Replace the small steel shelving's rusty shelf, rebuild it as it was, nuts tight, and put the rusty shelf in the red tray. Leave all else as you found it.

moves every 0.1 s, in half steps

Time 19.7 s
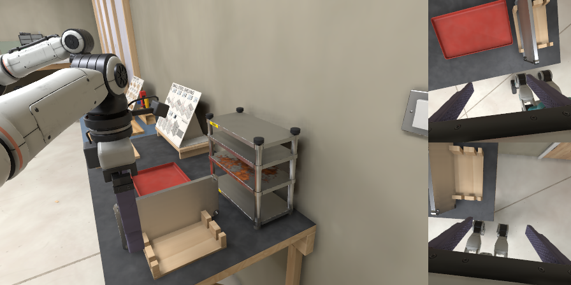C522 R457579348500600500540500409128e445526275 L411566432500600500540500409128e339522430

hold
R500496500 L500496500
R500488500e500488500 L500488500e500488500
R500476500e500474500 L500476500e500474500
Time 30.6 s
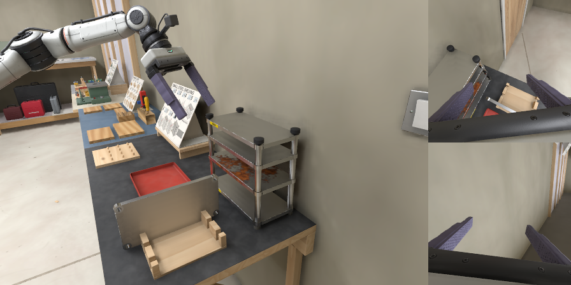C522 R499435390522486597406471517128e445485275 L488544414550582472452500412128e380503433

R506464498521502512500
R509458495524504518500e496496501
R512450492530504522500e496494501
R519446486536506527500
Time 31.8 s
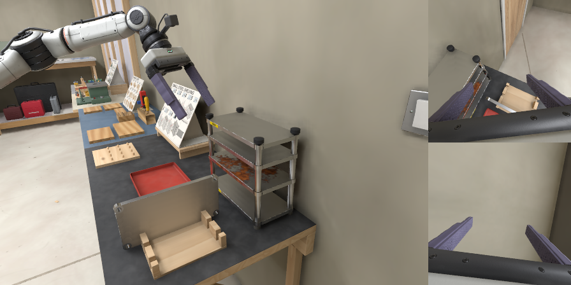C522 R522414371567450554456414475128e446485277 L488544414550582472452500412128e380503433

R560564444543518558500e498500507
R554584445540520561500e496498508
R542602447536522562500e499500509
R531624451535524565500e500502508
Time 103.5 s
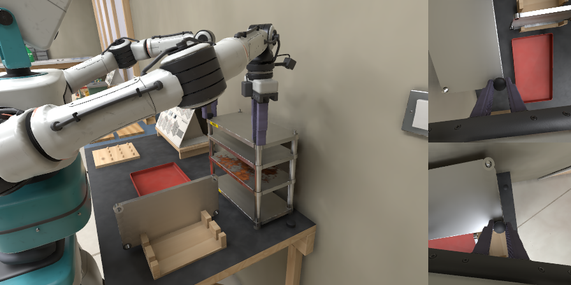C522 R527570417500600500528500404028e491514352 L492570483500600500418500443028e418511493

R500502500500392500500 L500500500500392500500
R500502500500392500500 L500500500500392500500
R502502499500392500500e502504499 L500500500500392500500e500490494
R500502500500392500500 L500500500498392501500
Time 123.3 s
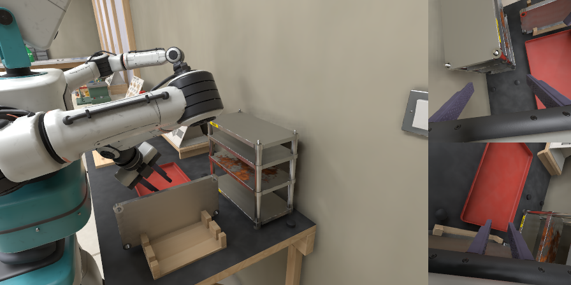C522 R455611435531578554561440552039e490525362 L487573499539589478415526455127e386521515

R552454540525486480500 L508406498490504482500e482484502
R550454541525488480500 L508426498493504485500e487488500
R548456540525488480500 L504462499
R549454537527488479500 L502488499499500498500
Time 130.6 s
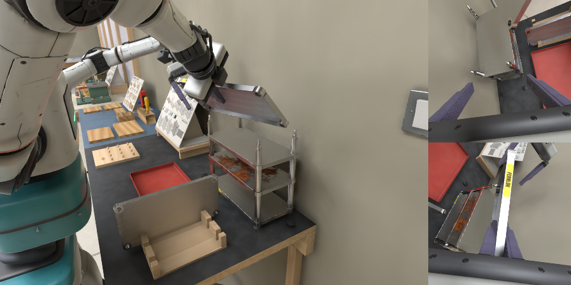C522 R504540432523558578545423544014e473486307 L488558499547584472417532455127e383518515

R476496482484480517500
R472496484481480519500
R471498482478478517500
R471502480478478515500
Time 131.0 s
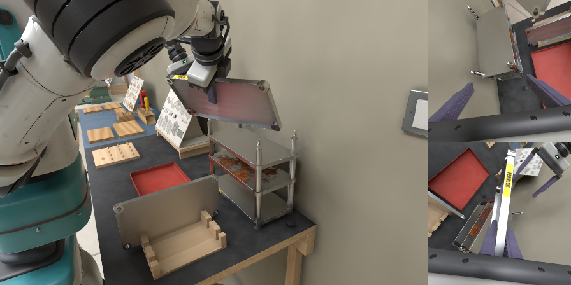C522 R498540428501571570547438563014e479495308 L488558499547584473417532455127e383518515

R471506480477478513500e513502529
R471508480477476513500e511496536
R473508479477476513500e511496541
R474512479476478512500
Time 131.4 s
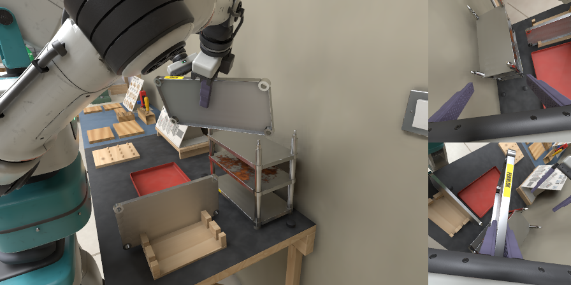C522 R491542423480582554540456581014e483495315 L488558499547584473417532455127e383518515

R474516479475478508500e516510545
R474518477475476508500
R476520476475476508500
R478522476475476506500
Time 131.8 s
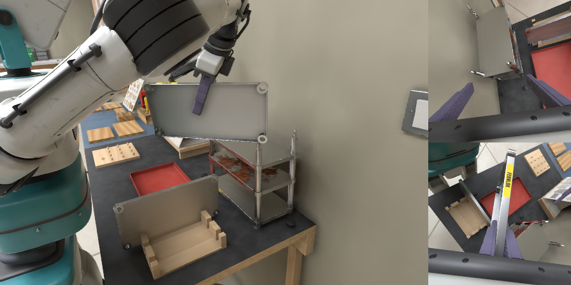C522 R486546418466588533526475593014e486497325 L488558499547584473417532455127e383518515

R477524474474474504500
R477528472474474504500
R477532472475474501500
R478536471477472499500e500502540
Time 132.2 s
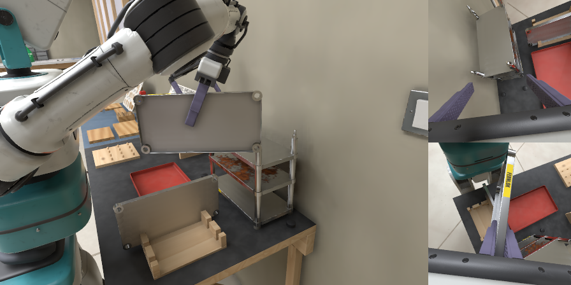C522 R480553412459591507506495600014e487498336 L488558499547584473417532455127e383518515

R478542469481470500500e501504531
R477552467487468500500e505512517
R476562463493466498500e509518503
R474570464497466499500e511524496
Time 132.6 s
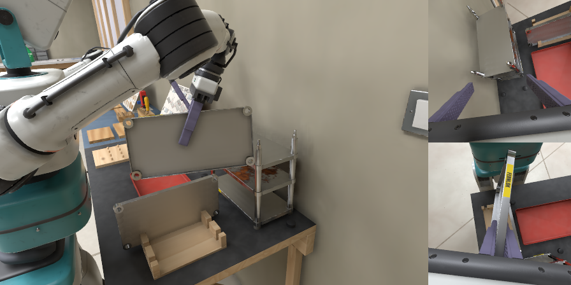C522 R475565405461591487481506598014e488501340 L488558499547584472417532455127e383518515

R476578463500464500500e513528496
R477588461498466501500e514530498
R479594465498472501500e516536497
R482596468500480500500e516540497
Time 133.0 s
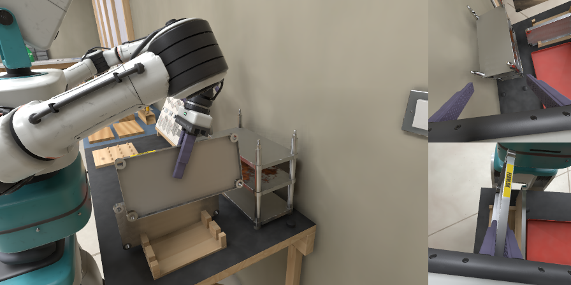C522 R470586397466591477457506590014e491508339 L488557499547584472417532455127e383518515

R485598473e514542498
R489596478e513542500
R494582487500500500500e510538505
R496560495e507530508
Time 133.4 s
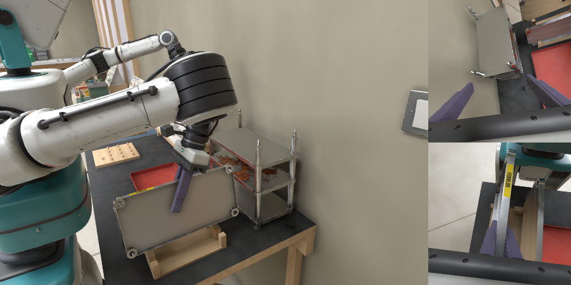C522 R467607392466591476453506588014e494517339 L488558499547584472417532455127e383518515

R499528498e503514503
R500504500e501502502
Re500498500
hold
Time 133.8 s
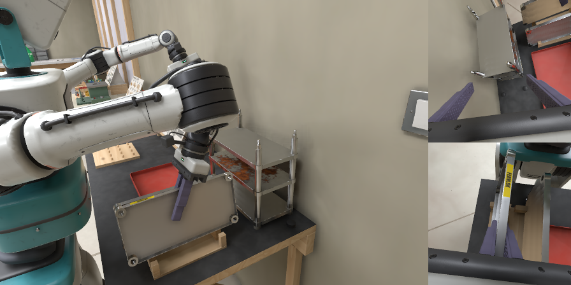C522 R467611392466591476453506588014e495520340 L488557499547584473417532455127e383518515

R500498500
R500506500501500502500
R500514500
R503512501
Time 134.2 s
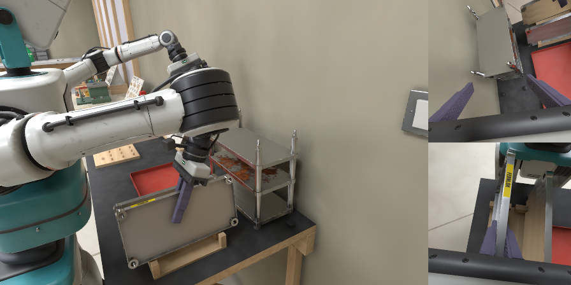C522 R467614392465591476453505588014e495521340 L488558499547584473417532455127e383518515

R501506502
R497502503500500500500
R497500503505500503500
R501504497513500507500e503502468
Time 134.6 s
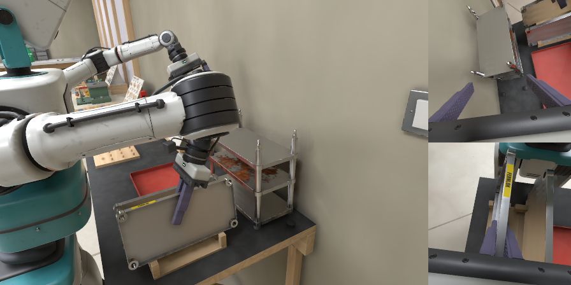C522 R467615392464591478453503588014e495523340 L488558499547584472417532455127e383518515

R506504492517500507500
R503502495512500505500
hold
hold
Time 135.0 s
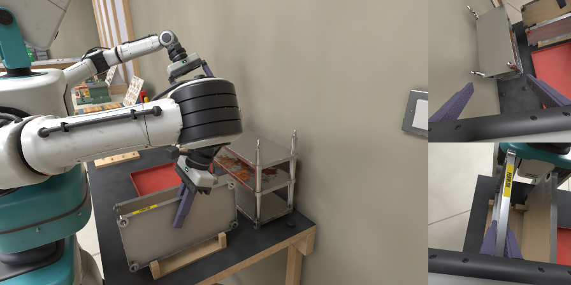C522 R468616391462591483453496588014e496524334 L488558499547584472417532455127e383518515

hold
R503506497508500504500
R506516492511500507500
R504526492508500506500
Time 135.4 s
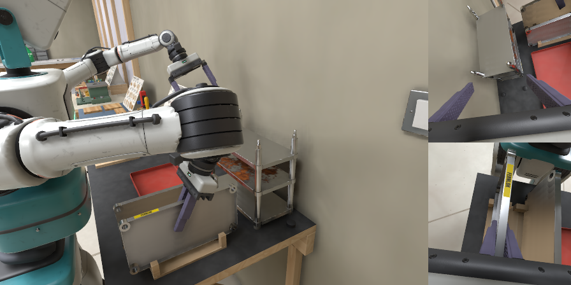C522 R468619390459590488453490588014e496526330 L488557499547584473417532455127e383518515

R501528497504500501500
R500520500
R500510500
hold
